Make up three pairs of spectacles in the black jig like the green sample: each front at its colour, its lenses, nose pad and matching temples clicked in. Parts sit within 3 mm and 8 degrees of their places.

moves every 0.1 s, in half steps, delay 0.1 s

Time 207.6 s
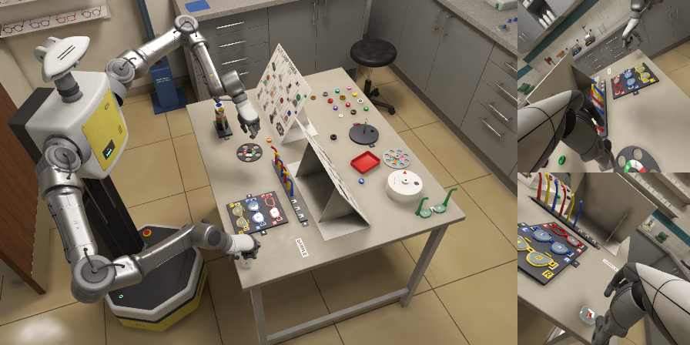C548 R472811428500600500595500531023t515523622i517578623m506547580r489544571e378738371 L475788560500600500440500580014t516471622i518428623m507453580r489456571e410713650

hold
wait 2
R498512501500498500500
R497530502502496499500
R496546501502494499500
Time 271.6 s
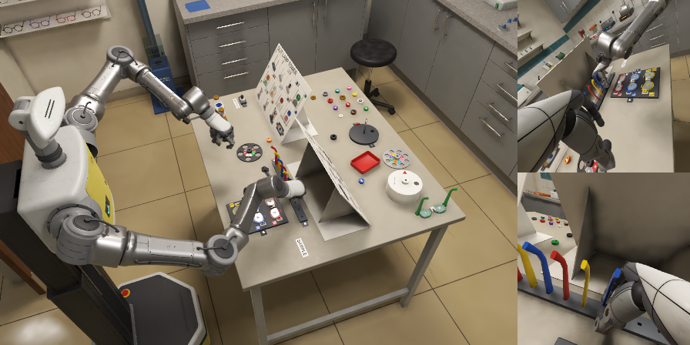C548 R518820504490593536597500526000t518539622i519563623m507547576r489544568e455764400 L449788544500600500410500544014t516471622i518428623m507453580r489456571e350713593

Rt501509497m500500497r500500497
Rt501509497m500500497r500501497
R499494498
R499488498t501509497m500500497r500501497
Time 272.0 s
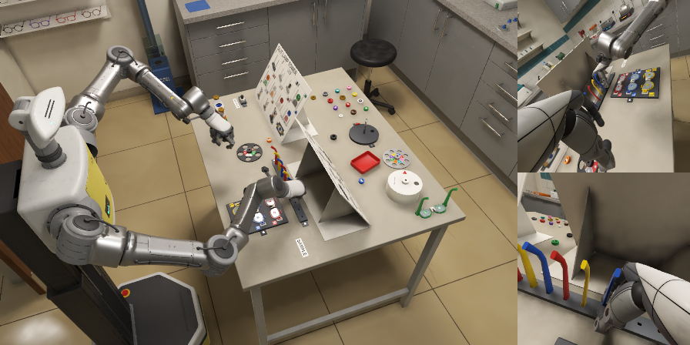C548 R518820504490593536597500526000t518539622i519563624m507547572r489544564e455764400 L449788544500600500410500544014t516471622i518428623m507453580r489456571e350713593

R498482497
R498478494t501509497m500501497r500501498
R494476485
R485472469
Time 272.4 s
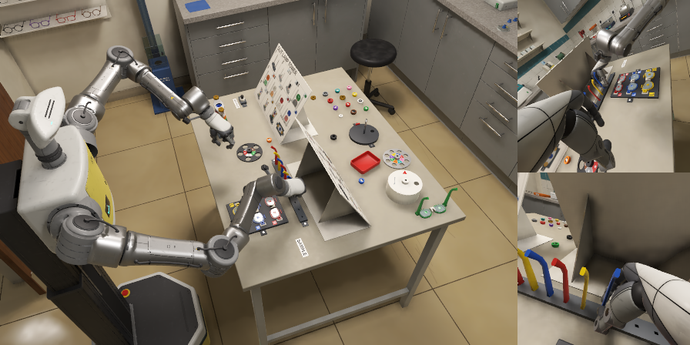C548 R517817504491593536597500526000t518539622i519563624m507547569r489545561e456763400 L449788544500600500410500544014t516471622i518428623m507453580r489456571e350713593

R472476451t501509497m500501499r500501499
R457488440501502502500
R446496433
R442500431e487516423
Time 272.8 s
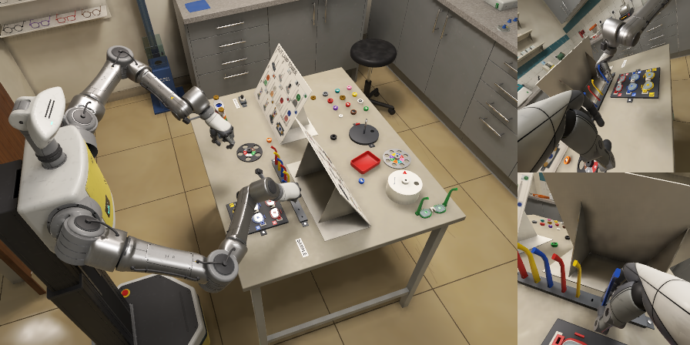C548 R512813496491593536597500525000t518539622i519563624m507548568r489546560e456765388 L449788544500600499410500544014t516471622i518428623m507453580r489456571e350713593

R444500432500502500500e486510426
R445500434
R446500435
R450500438500500503500
